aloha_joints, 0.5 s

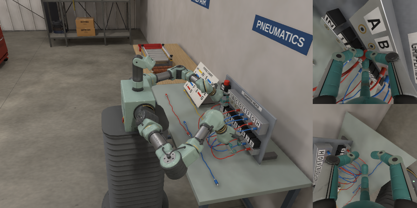R joints 144 85 -117 123 -124 95 10, 451 -432 327, 61 0 -79, -79 0 -61, 32, tips 0 -24 146, 21 12 147, -20 12 147. L joints 93 25 -90 101 69 -96 -69, 676 88 256, 80 2 -59, 59 2 80, 9, tips 0 10 142, 13 -5 144, -13 -6 144. Torso joints 401. Base. Camera -137 -1227 1112, 19 83 -52, 98 -20 4
[1.619, 0.445, -1.563, 1.762, 1.203, -1.678, -1.210, 0.07, 0.000, 0.010, 0.142, 0.013, -0.005, 0.144, -0.013, -0.006, 0.144, 2.512, 1.482, -2.048, 2.155, -2.162, 1.664, 0.172, 0.22, 0.000, -0.024, 0.146, 0.021, 0.012, 0.147, -0.020, 0.012, 0.147, 0.401, 0.000, 0.000, 0.000]

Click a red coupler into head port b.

[1.619, 0.430, -1.558, 1.716, 1.207, -1.653, -1.248, 0.00, 0.000, 0.010, 0.143, -0.005, -0.004, 0.135, 0.003, -0.003, 0.135, 2.512, 1.482, -2.048, 2.155, -2.162, 1.664, 0.172, 0.22, 0.000, -0.024, 0.147, 0.021, 0.012, 0.147, -0.020, 0.012, 0.147, 0.401, 0.000, 0.000, 0.000]
